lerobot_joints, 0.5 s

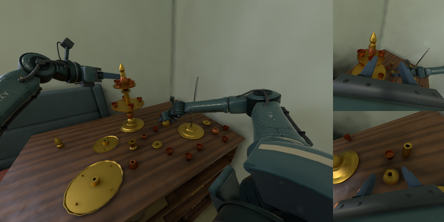R joints 106 72 -121 101 -131 43 64, 573 -436 54, 71 -16 -68, -21 -98 0, 72. L joints 88 -3 -50 53 -88 49 -27, 616 -181 348, 31 -92 -24, -95 -32 2, 60. Torso joints 265. Base. Head -39 29. Camera 100 -57 440, 68 -55 -48, -63 -78 0
{"right_j1.pos": 105.9, "right_j2.pos": 71.9, "right_j3.pos": -121.2, "right_j4.pos": 101.0, "right_j5.pos": -131.4, "right_j6.pos": 43.0, "right_j7.pos": 64.2, "right_grip.pos": 66, "left_j1.pos": 87.6, "left_j2.pos": -3.2, "left_j3.pos": -50.2, "left_j4.pos": 53.0, "left_j5.pos": -87.5, "left_j6.pos": 48.8, "left_j7.pos": -26.5, "left_grip.pos": 54, "t1.pos": 265.1, "forward.pos": 0.0, "left.pos": 0.0, "turn_left.pos": 0.0, "pan.pos": -39.0, "tilt.pos": 28.6}

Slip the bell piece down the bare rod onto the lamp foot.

{"right_j1.pos": 100.0, "right_j2.pos": 69.6, "right_j3.pos": -121.0, "right_j4.pos": 97.3, "right_j5.pos": -136.3, "right_j6.pos": 38.7, "right_j7.pos": 68.9, "right_grip.pos": 66, "left_j1.pos": 87.6, "left_j2.pos": -3.2, "left_j3.pos": -50.2, "left_j4.pos": 53.0, "left_j5.pos": -87.5, "left_j6.pos": 48.8, "left_j7.pos": -26.5, "left_grip.pos": 54, "t1.pos": 265.1, "forward.pos": 0.0, "left.pos": 0.0, "turn_left.pos": 0.0, "pan.pos": -39.2, "tilt.pos": 28.6}
